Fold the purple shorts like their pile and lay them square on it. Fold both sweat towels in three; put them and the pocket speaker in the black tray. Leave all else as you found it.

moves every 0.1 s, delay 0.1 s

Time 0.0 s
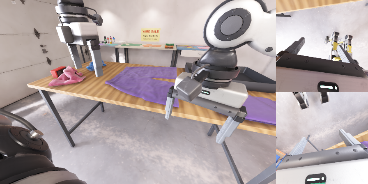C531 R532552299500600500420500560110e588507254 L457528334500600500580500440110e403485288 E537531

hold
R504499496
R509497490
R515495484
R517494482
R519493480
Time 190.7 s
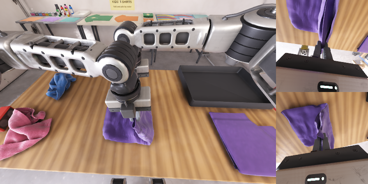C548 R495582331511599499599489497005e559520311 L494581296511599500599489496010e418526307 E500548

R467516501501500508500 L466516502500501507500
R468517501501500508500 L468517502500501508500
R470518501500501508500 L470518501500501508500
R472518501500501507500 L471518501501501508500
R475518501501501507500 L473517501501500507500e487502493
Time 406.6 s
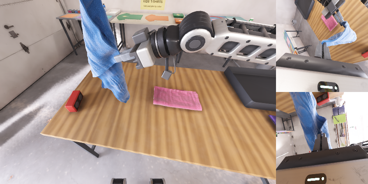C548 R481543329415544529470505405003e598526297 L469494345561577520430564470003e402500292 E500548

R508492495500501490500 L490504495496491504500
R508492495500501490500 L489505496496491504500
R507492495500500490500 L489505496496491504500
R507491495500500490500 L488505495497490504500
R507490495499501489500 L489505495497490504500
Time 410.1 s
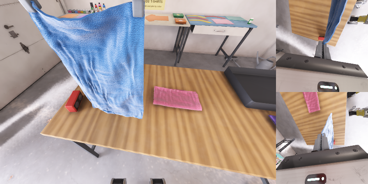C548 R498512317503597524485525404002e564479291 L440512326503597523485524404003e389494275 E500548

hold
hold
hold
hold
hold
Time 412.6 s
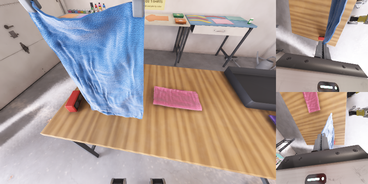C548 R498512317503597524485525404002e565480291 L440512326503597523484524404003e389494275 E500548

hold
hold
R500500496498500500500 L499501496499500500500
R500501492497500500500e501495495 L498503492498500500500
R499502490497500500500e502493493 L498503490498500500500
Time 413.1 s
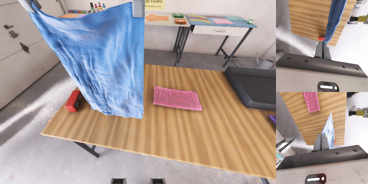C548 R498512316503597523485524404002e564480291 L440512326503597523484523404003e389494275 E500548

R500502490498500500500e502494494 L498503490497500500500e496498493
R500502491497500500500e502497497 L498504491497499500500e497496492
R500502492497500500500 L498505492497499500500e497498493
R499503492497500500500 L498505492497500500500e497500495
R499504492498500500500 L498505493497500500500
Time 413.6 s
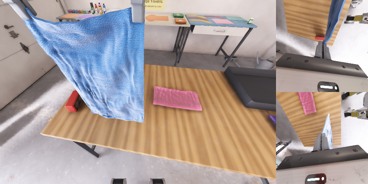C548 R498513312503598518485518403002e565477289 L439514321503598519485519403003e387494272 E500548

R500504494498499501500 L498506494498500501500
R501504495497499501500 L498507495498500501500
R500505496 L499507496498500500500
R500506497498500500500 L499507497498500500500
R500506498 L499507498
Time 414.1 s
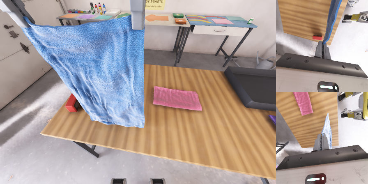C548 R498515308502599514485514402002e566478290 L438517318503599515484515402003e385495271 E500548

R500507499 L500507499
R500508502 L500508502
R501508505 L500508505
R502509509501500500500 L501509509501500500500
R502510512502500500500 L503510513
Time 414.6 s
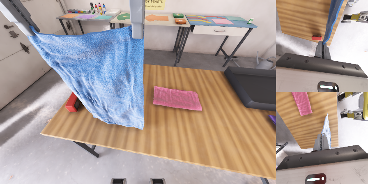C548 R498519309502599513485513402002e567480291 L438521318503599514484514402003e385497271 E500548

R502511515502500499500 L503511515502500499500
R503512518502500499500 L503512517
R503512518502500500500 L502512518502500500500
R503512518503500500500e502505503 L503512518503500500500
R503513517e502504502 L503512517503499500500
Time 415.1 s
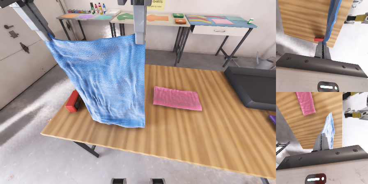C548 R500525317503599517484517403002e568483294 L440527326503598517484517403003e386499274 E500548

R503513516503500499500 L502513516503499499500
R503513517503499500500 L502514517503500499500e502502504
R503514517503499500500 L503514517503500500500
R503514518503500499500 L504514518503500500500
R503515518504500499500 L503515518503500499500
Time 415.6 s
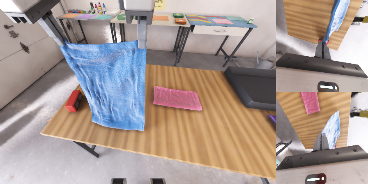C548 R501532326503598522485522404002e569486296 L441534335504597522485523404003e387500277 E500548

R503516519504500499500 L502515519504500499500
R503516519504500500500e502512508 L502515519504500499500
R503516519504500500500 L503515519504500500500
R503516519504500500500 L503516519504500500500
R504516519504500499500 L503516519504500499500
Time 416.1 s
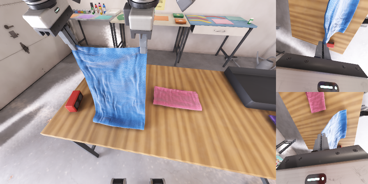C548 R503541336504596528485528405002e569492300 L442543345505596528485529405003e388504281 E500548

R503516519504500499500 L503516520504500499500
R503516520504500499500 L503516520505500499500
R503516520504500499500 L503516519505500499500
R504516519505500499500 L503516519504499499500
R503516519505500500500 L503516519504500499500
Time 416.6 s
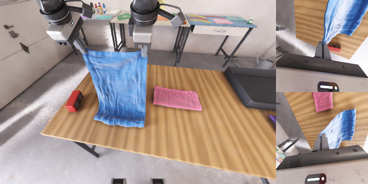C548 R504550346506594534485535407002e569497302 L444551356506593535485536408003e390508285 E500548

R504516519504500500500 L503516519504500499500
R503516519504500499500e498506503 L503515519505500499500
R503516519504499499500 L503515519505500500500
R503515518504500499500 L503515518504500500500
R503516518504500500500 L503515518504500499500
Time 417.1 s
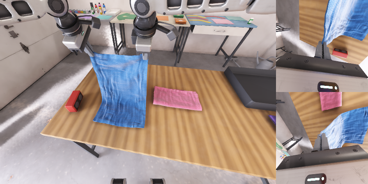C548 R506558357507591541486541410002e568501305 L446560366507591542486542411003e393512290 E500548

R503515518504500500500 L503516518504500499500
R503515518504500499500 L503515518504500499500
R502515518504500499500 L503515518504500500500
R502515517504500500500 L502515517504500500500
R503514517504500500500 L503514517504500499500
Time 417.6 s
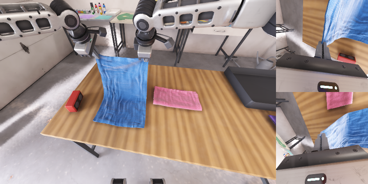C548 R508567366508588547486547413002e566507307 L447568376508588547486548413003e397517294 E500548

R503514516504500499500 L503513517504499499500
R503514516504500499500 L503514516504500499500
R502514516504500500500e495506502 L502514516504500500500
R502513516504500500500 L502513515504500500500
R502513515504500499500 L503512515504500499500e508506506
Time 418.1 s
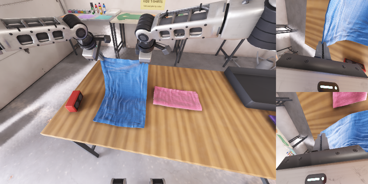C548 R509575375508585552487553416002e564512309 L449576385509584553487554417003e401522298 E500548

R503513515503500499500 L502513515503500499500e508505505
R502512515503500500500 L502512515503500499500
R503512514503500500500 L502512514503500500500
R503512513504500499500 L503512513504500500500
R502512513504500499500 L502511513504500500500
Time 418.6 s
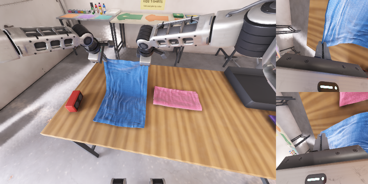C548 R510581383509582557487558419002e561517310 L450583392510581557487558420003e406525301 E500548

R501511513 L502511512503500499500
R502510512503500500500 L502510513503500499500
R502510511503500500500 L502510512503500500500
R502510511503500500500 L502509511503500500500
R502509511503500499500 L501509510
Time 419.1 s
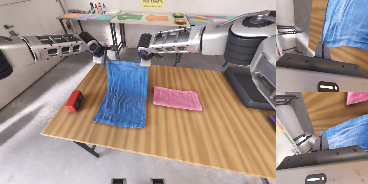C548 R511587390510579561488562422002e558522311 L451588399510578562487563423003e410530304 E500548

R502508510503500499500 L501509510502500499500
R502509509 L502508510503500499500
R501508509502500500500 L502508509503500500500
R500507509503500500500 L501507509503500500500
R501506508 L501507507
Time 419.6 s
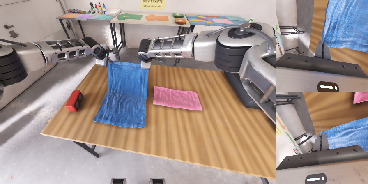C548 R512592395510576564488565425002e555527311 L452593404511575565488566426003e415534306 E500548

R501504505 L500503505502500500500
R500501501501500500500 L500501502
hold
hold
R501500500
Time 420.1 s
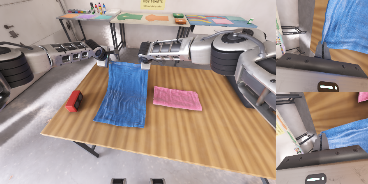C548 R512594397511575566488567426002e554529311 L452595407511574567488567427003e417536306 E500548

hold
hold
R500501499 L500500498
R500502496 L500502495
R500503493 L499503493
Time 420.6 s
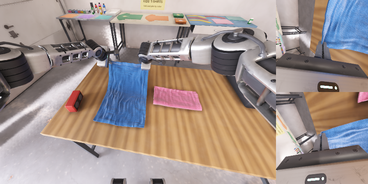C548 R512594397511575566488567426002e554529311 L452595406511574566488567427003e417536306 E500548

R500503492 L499503493
R500504491 L499503492500499499500
R500504491 L499503491
R499504490e504495499 L498503490499500500500
R499504489e503494500 L499503489e492495497
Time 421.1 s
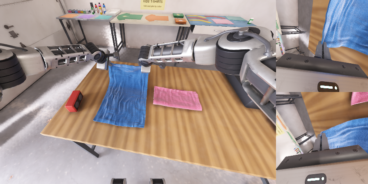C548 R512596392511575566488567426002e557528311 L452597402511574567489567427003e412536305 E500548

R499504488 L499504488
R500503488 L499503488
R499503487 L499504487
R498503487 L498503487
R498503486 L498502486
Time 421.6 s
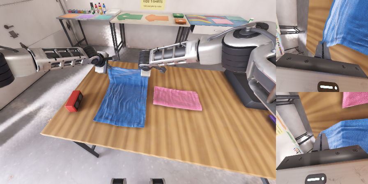C548 R512598386511574566488567426002e559526311 L451598396511574566489567426003e408534302 E500548

R499502485 L498502485
R499502484 L499502485
R498502484 L499503484
R498503484 L498503484
R498504484 L498503485500501500500
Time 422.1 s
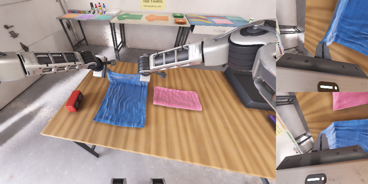C548 R511599378511575566488567426002e562525311 L450600388511575566489567426003e401534299 E500548

R499505485 L499504486
R499506485500501500500e499498500 L499505486
R498507486 L499507486e493500495
R498509486 L498509487
R498512486 L498510488
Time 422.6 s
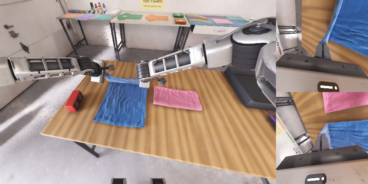C548 R510601370511574566487567427002e562524311 L450602380511575566488567426003e397535295 E500548

R499513487 L498512488
R498513488 L498513488
R499513489 L499513488
R499513488 L499513489500501500500
R499512489 L499512490
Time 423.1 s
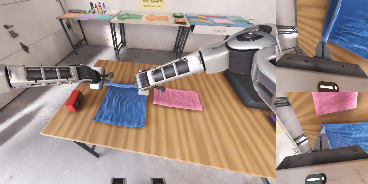C548 R509608363511575566488567426002e562528311 L449608373511575566488567426003e394537293 E500548

R498512490500501500500 L499512490
R498512490 L499511491
R499511490 L498511491
R499511491 L499511491
R499511492e496504500 L499511492
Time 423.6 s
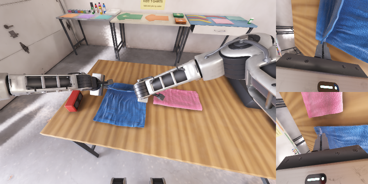C548 R509614357512575565487566426002e561532311 L448614368512575565487566426003e392541290 E500548

R499510493 L499510493
R499510493 L499510494
R499510493 L499510494501501500500
R499509494 L499509495
R499508495 L499508495
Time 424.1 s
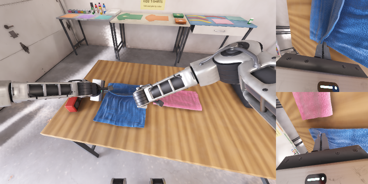C548 R508620353512575565487566426002e559536311 L448620364512575565487567427003e391545289 E500548

R499508495501501500500 L500507495
R499507496 L500507496
R500504497 L500505497
L500502499
hold
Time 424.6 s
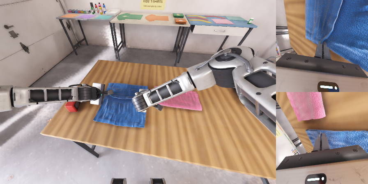C548 R508624351512574566486567427002e558539311 L447624362512574566487567427003e391547287 E500548

R500500500
hold
R500500499 L500500499
R500500498 L500500498
R501501497 L501501497
R501501497500500499522 L501501497500500500522
R501499498 L501499498
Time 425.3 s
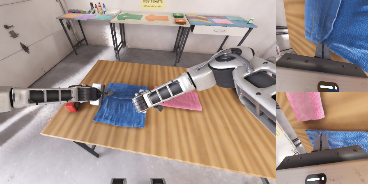C548 R508624350512574566486567427002e558539311 L447624361512574566487567427003e391547287 E500548

R500496499 L500496499
R500496500 L499496500
hold
L500500500
hold
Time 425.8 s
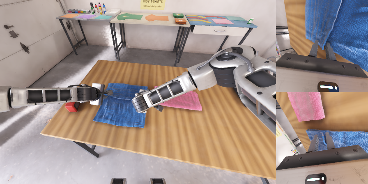C548 R508623350513574566487567427024e558538311 L447623361512574566487567427025e390547287 E500548

hold
R500499498 L500499498
R499498496 L500498496
R499498495500499501500 L499498495
R499498495 L499498495
R499497494 L499497494
R499497494 L499497493
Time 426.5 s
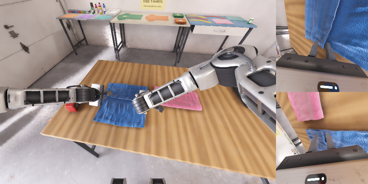C548 R508622348512574566487567427024e559538311 L447622359512574566487567427025e389547286 E500548

R499497492 L498497492
R499497491 L499497491
R499496491e497494501 L499496490500499501500
R498496490e497494501 L499496489
R498496489e499498500 L498496488
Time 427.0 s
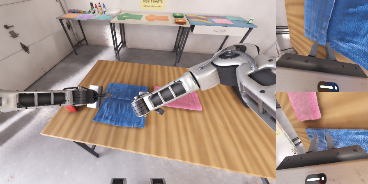C548 R507620343511574566487567427024e559536311 L447620354512574566487567427025e387546283 E500548

R498495487499499500504e501498500 L498495487499500500504
R498495486497499501500 L498495485497500500500
R498495484495500501504 L498495484495500501504
R497493483492500501500 L498494482492499502500
R497493482489499502503 L498493481489499502503
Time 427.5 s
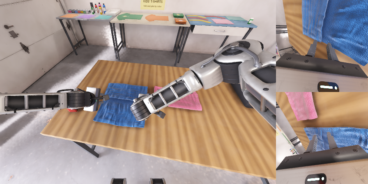C548 R506618336510577563487564424033e559535311 L446618347511577563487564424032e384544280 E500548

R497493482487499502500 L498493480487499502500e497484501
R497494481486499502504 L498494480486500502504e500485503
R497495482486500502500 L498495480486500502500
R497497483487500502500 L499497481487499502500
R497500485488499502500 L498499483488499502500
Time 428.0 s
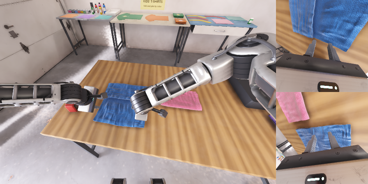C548 R505614327507590544486544412040e564531311 L445614336507590544485545412039e383537280 E500548

R498502486489499502500 L498501485489500502500
R498504487490500502500 L498503486490500502500
R498505487491500502503 L499505487490499502503
R498506488491500501500 L498507488491499502500
R498507489491499501500e500502500 L499508488491500501500
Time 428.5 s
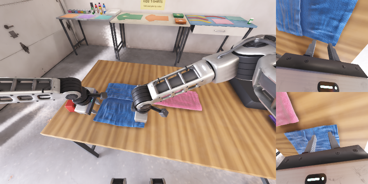C548 R503615319503597526485526404041e567532310 L444615328503597525485525404041e383535282 E500548

R498508490492499501500 L499509488491500501500
R499509491492500501500 L499509490492499501500
R499510492492500501500 L499509491493499501500
R499510492493500501500 L499510492494500501500
R499510493494500501500 L498510492494500501503
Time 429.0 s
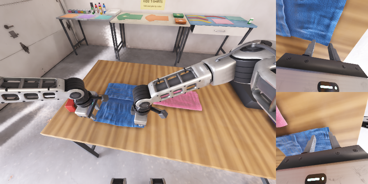C548 R502620314501599510486510402043e567535310 L443620322501599510486510402042e385536284 E500548

R499509494495500501500 L499509493494500501500
R499508495495500501500 L499509494495500501500
R499508495496500501500 L499508496496500500500
L500505497
R500502500499500500500 L500501499499500500500
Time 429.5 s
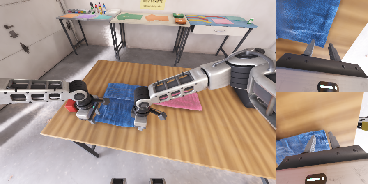C548 R502625310499600501486500401043e568539309 L443625319500600500486500401045e387538285 E500548

hold
R500500500
hold
R500502500 L500502500
R500504500 L500504500
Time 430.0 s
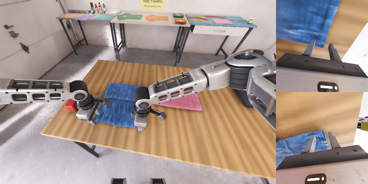C548 R502625310499600500486500401043e568540309 L443625319500600500486500401045e387538286 E500548

R500505500 L500505500
R500505500 L500505500e503500503
R500505500 L500505500
R500504500 L500504501
R500504500 L500505500
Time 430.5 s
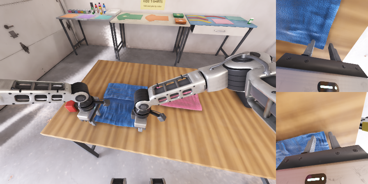C548 R502628310499600500486500401043e567541309 L443628319500600500486500401045e388539286 E500548

R500504500 L500505500
R500503500
R500500500 L500500500
hold
hold
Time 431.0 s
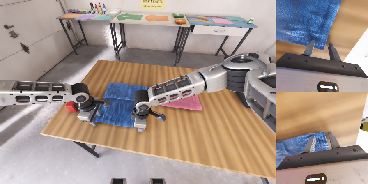C548 R502628310499600500486500401043e567542309 L443628319500600500486500401045e388539286 E500548

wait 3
L500501500
R500502500 L500502500
L500503500
L500504500
R500502500
hold
R500503500500499500496 L500503500499500500494
R500503502 L500503501
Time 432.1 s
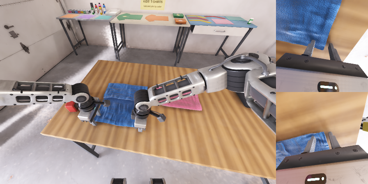C548 R502628311499600500486500401043e567542309 L443628319500600500486500401045e388539287 E500548

R501502503499500500492 L500503502499500500494
R501502503 L500503503
R501502503499500500495 L500503503499500500495
R501502504 L500503504
R501503504500500500494 L500503504500500501495
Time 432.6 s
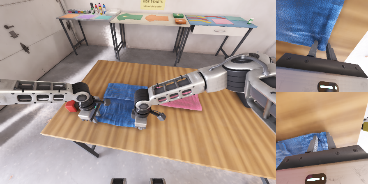C548 R502628312499600500486500401028e567542309 L443628320500600500486500401027e388540287 E500548

R501503504 L500503504
R501502504500500500495 L500503503499500500495
R501502505 L500503504
R501503504500500500495 L500503504500500500494
R502503504 L500503504
